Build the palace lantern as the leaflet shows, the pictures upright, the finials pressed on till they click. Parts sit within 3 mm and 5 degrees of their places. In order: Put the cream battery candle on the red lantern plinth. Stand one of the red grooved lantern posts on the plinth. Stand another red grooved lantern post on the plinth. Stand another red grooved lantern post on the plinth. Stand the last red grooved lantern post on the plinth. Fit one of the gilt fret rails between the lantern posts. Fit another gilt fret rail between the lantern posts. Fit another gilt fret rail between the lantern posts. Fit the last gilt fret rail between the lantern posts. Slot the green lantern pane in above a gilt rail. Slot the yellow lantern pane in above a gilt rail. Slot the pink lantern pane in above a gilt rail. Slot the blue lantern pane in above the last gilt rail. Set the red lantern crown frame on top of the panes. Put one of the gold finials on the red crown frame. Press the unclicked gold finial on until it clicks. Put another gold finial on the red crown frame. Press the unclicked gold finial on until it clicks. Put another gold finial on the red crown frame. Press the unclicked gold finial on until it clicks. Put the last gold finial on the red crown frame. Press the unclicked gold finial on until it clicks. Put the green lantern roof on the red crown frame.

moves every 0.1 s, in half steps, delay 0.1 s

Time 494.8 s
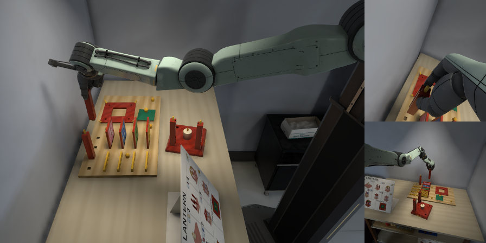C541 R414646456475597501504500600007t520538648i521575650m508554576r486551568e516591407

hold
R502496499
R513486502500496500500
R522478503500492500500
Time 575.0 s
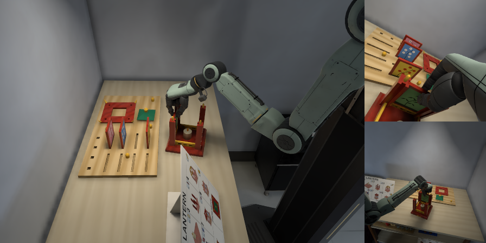C541 R501673460493600503405492531000t520545649i522568651m508554578r487551569e596642398

hold
R500502500t501506498i501494498
Rt500502499i500498499
Rt500499500i500501500
hold
R500502500t500499500i500501500
R500498500t500499500i500501500
R499476498t500497500i499503500
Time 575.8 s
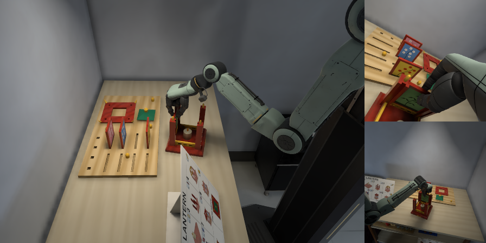C541 R501673460493600503405493531000t520543649i522569651m508554578r487551569e596642398

R493454498498500501500t500494500i499506500m500500502r500499503
R473450495494494500500t500492500i499508500r500499506
R448458491489488500500m500497506r500499507
R421482488483484500500t500497500i500503500m500499505r500499506
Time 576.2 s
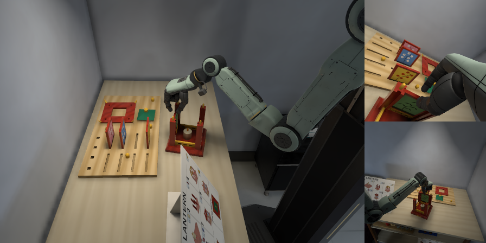C541 R497664459493600500404493528009t519536649i521576651m508554580r487550573e589640404

R403508484477480500500r500499504
R405530486478480499500m500500503r500499503
R421544486483482500500m499500503
R452552490490488502500r500500501
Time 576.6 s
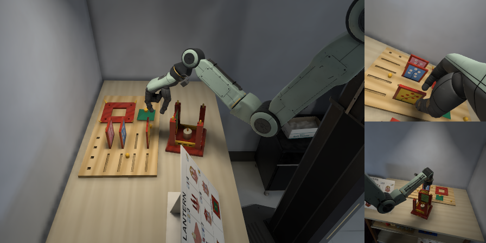C541 R477667455496599484401498514011t519535649i521578651m508552586r487548579e574634414

R480550497m500500503
R495532498499500503500m500500503
R500512500
hold
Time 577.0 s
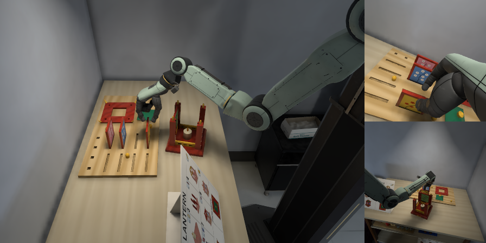C541 R472676454496598480401498510011t519535649i521578651m508552589r487548580e572633415

hold
R496524499t500503500i500497500
R493544498t500506500i500494500
R495542498t500506500i500493500
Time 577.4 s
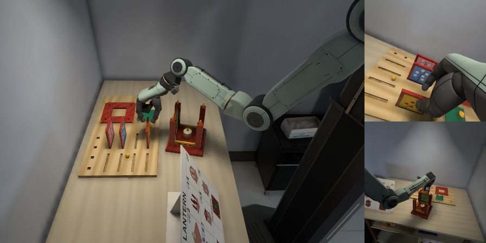C541 R472680454496598480401498511009t519536649i521576651m508552590r487548580e572633415

R498528501t500506500i501493500
R500514500t500505500i501493500
R502504499t500505500i501493500
Rt500506499i501493499
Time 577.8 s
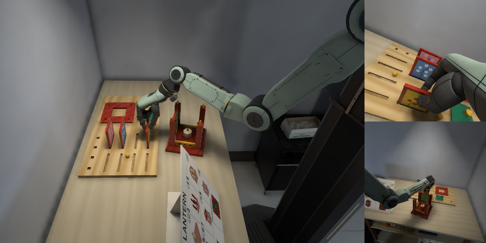C541 R471685454496598480401498511000t519543649i522568651m508552590r487548580e573633415

Rt501504499i501495498m500500499
R500500500t501507497i501492497m500500496r500500497
R500490500r500500496e501492497
R500474500t500509497i501491497m500500496e501476497
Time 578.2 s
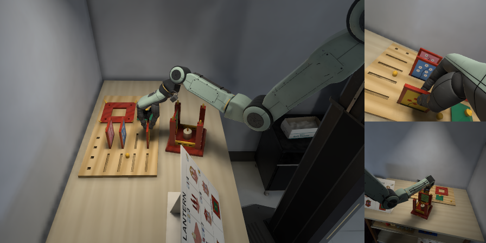C541 R471685454495598480401498511000t520544649i522566651m508552587r487548578e573632415

R500460500t501508498m500500496r500500497e502464499
R500452500m500500496r500500497e500460500
R500454500e502462499
R500458500m500500496r500501497e502462499
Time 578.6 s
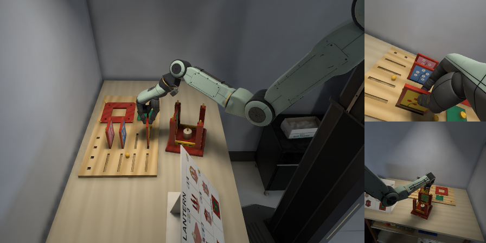C541 R471675454495598480401497511000t519544649i522566651m508552582r487548574e573624415

R500460500500500500500e502462499
R500464500e502462499
R500468500m500501498r500501498e502462499
R500478500e502464499
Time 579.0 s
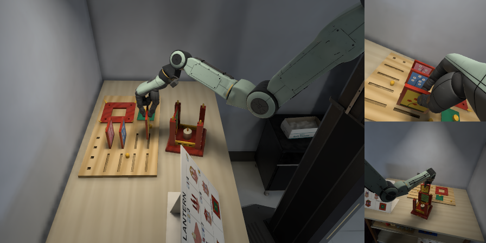C541 R471667454495598480401497511000t519544649i522566651m508552579r487549571e573616415

hold
hold
hold
hold
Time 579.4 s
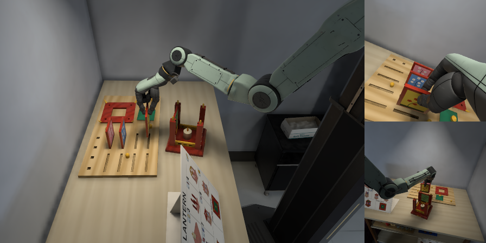C541 R471665454495598480401497511000t519544649i522566651m508553578r487550570e573613415

hold
R506474498500506500500
R511450496500512500500
R521442492500522500500
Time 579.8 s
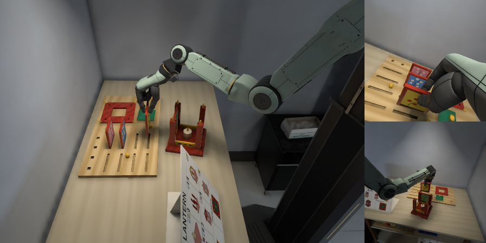C541 R472660454494598480401497515000t519544649i522566651m508553578r487550570e574614413

R527444492500532500500
R531450491500536500500
R531458491499538498500
R531464493499538498500
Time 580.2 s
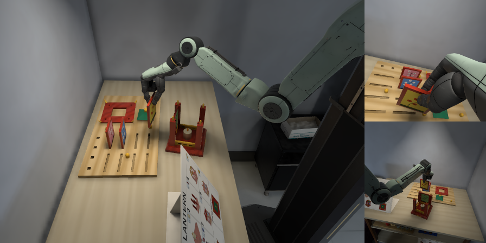C541 R479648452489598483409497541000t519544649i522566651m508553578r487550570e582618406

R531468493500538500500
R531472491499536498500
R531474491499536498500
R531474491500538500500
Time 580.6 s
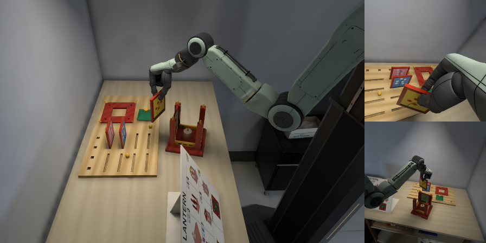C541 R486641451484598487425497566000t519544649i522566651m508553578r487550570e588621400

R531474491499538498500
R531474491499536498500
R531474491499536498500
R531474491499538498500
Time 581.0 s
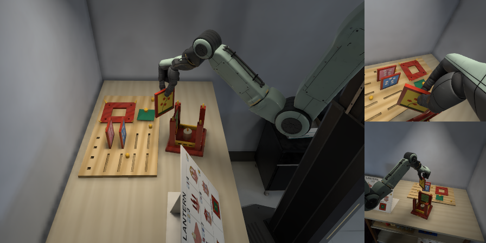C541 R493635449481598491447497585000t519544649i522566651m508553578r487550570e591622396

R531476491499538498500
R531476491499538498500
R529476492499538498500
R529476492499536498500
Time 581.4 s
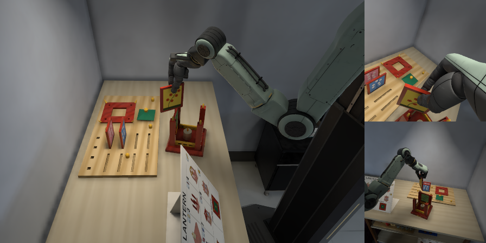C541 R500630447479598497474497597000t519544649i522566651m508553578r487550570e591622394

R529478492499536498500
R529484492501538497500
R528488490499538498500
R528496490499536498500
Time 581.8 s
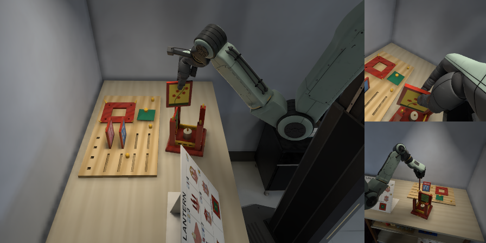C541 R507625445478598504507497600000t519544649i522566651m508553578r487550570e589621393

R529508492499536496500
R525528493499532496500
R519544493499526498500
R511554496499516498500
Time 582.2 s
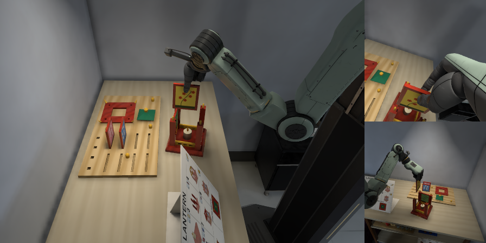C541 R512632444481598508529497596000t519544649i522566651m508553578r487550570e590622392

R506550498499506498500
R502528499
R500508500500500500500
hold
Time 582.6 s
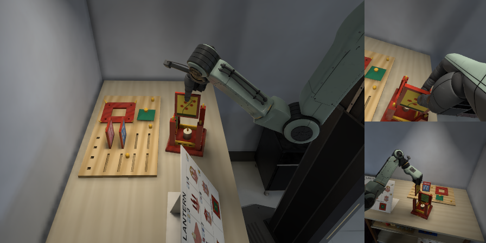C541 R513638444481598509530497595000t519544649i522566651m508553578r487550570e593622391

hold
R502510499499502498500
R502520499
R502524499
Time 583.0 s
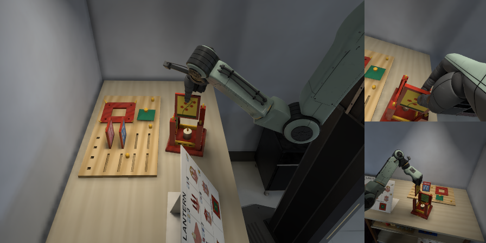C541 R513640444482598508531497595000t519544649i522566651m508553578r487550570e593622391

R500520500
R500514500
R500512500
R500512500
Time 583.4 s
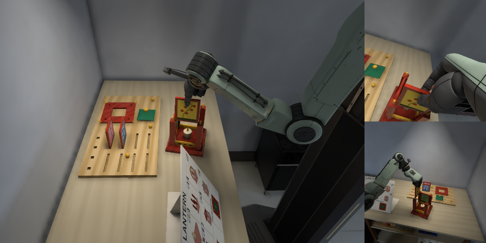C541 R513644444482598508531497595000t519544649i522566651m508553578r487550570e595623391

R500512500
R500508500
hold
hold
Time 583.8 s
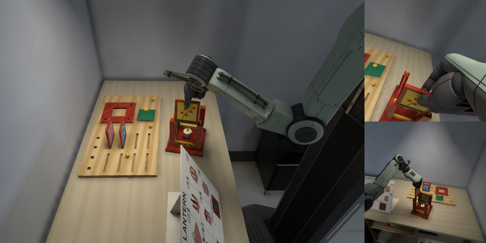C541 R513646444482598508531497595000t519544649i522566651m508553578r487550570e596623390

R500524500
R500552500
R502566499
R500570500
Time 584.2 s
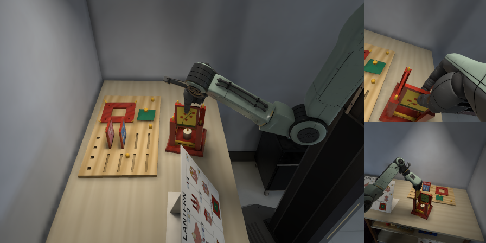C541 R513655444482598508531497595000t519544649i522566651m508553578r487550570e598623390

R500572500
R500570500
R499556498
R501540497
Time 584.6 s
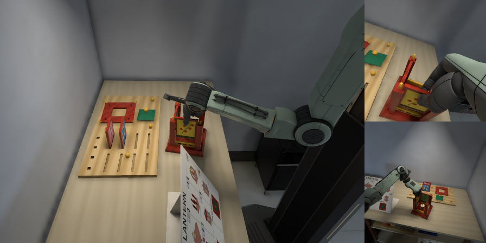C541 R513671444482598508531497595000t519544649i522566651m508553578r487550570e601623389

R502520499
hold
R500500500
hold
Rt502506498i501494498r500501500
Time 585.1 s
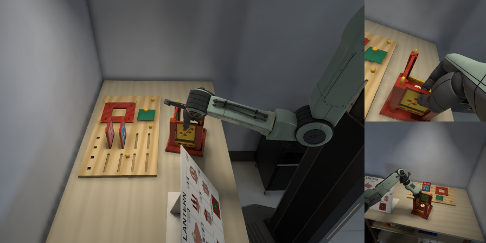C541 R513673444482598508531497595000t519544649i522567651m508553578r487551570e601623389

Rt500502500i500498500r500501500
R500502500t500499500i500501500r500499500
Rr500499500
Rt500499500
Rt500499500i500501500
R500496500t500497500i499503500
R500478500t501493499i499509499m500500502r500499503
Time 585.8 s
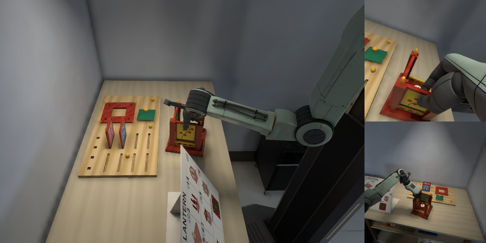C541 R513673444482598508531497595000t519542649i522568651m508553577r487550570e601623389

R496456499500498500500t501492499i499510499m500501505r500499506
R480440503501488496500t500495500i499507500m500500506r500499507
R462436505500478494500t500499500r500500506
R449450506499470492500m500500503r500500504
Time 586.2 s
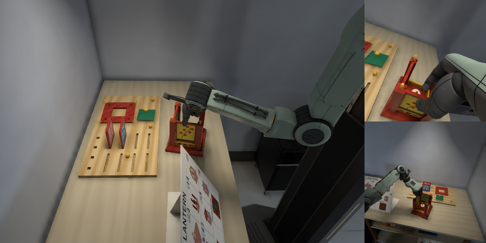C541 R509661444484598507522497597012t520534648i520578650m508553583r487549577e597623390

R443470508498466490500t500501500m500500503
R443484508501464491500
R443492506502464493500m500500503
R442496504502464493500
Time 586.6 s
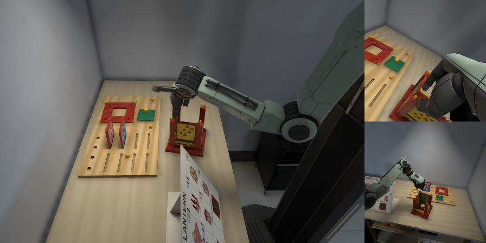C541 R498657445489599504498496600011t520535648i520578651m508553586r487549579e589621393

R442498504504464492500m500500502
R443500506504464492500m500500502
R443502506504464492500m500499502
R442502504504464492500
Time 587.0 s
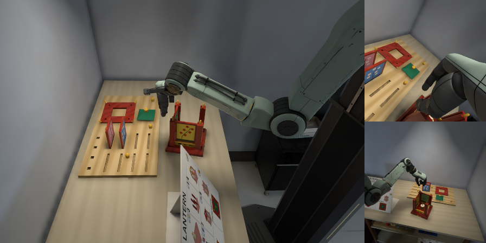C541 R485656447496600503470495595011t520535648i520578650m508553589r487549579e580619395

R442500504504464494500
R442498504505464496500
R444500503507464495500
R444502503507464495500
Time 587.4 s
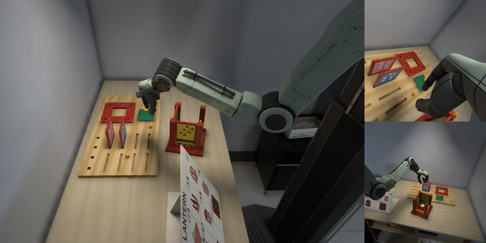C541 R472656448500600507445495583011t520535648i520578650m508552590r487549579e572616398

R442500504507464495500
R442500504507464495500
R444502503508466497500
R444502503508466497500
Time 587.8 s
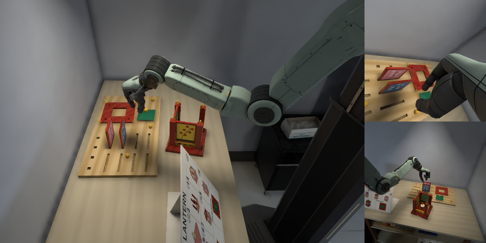C541 R459657449503599512423494564011t520535648i520578650m508552590r487549579e564612401

R444500505508464497500
R444500505508464499500
R444504503508464499500
R446508503508464499500
